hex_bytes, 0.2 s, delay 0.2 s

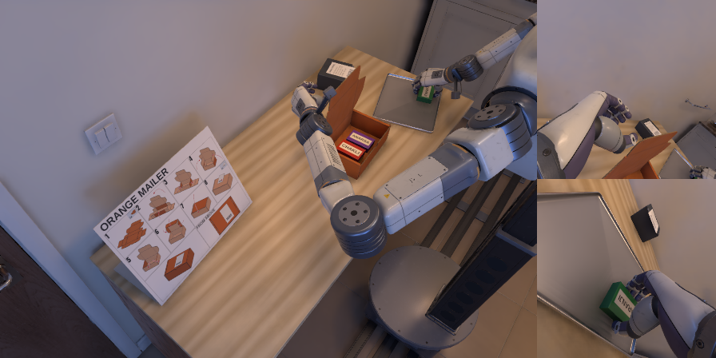R 625 1083 1295, 12 93 35, -94 -1 35, 55, tips 16 9 124, 20 80 125, 4 78 125, -12 77 122, -27 76 109. L 147 792 949, 55 39 74, 76 13 -64, 29, tips 15 -25 125, 21 -69 125, 4 -69 125, -13 -70 122, -27 -72 109. Base. Camera 1103, 0 78 62, 100 0 0

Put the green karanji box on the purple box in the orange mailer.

7EC8037B58008008009D18028647FB7F77CA8008007E4800800800800800800800800800800800800800B27800800800800800800800800800800800800800800800800800800
